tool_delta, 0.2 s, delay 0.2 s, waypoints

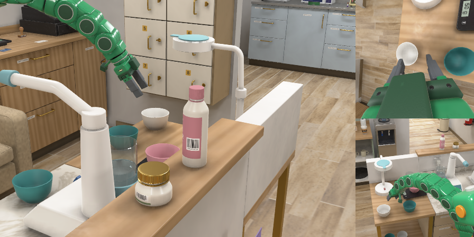R -129 489 1556, 52 85 5, -19 18 -96, 59. Camera 663, 1 36 93, 100 -1 0

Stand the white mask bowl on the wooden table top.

R500500492499498500500
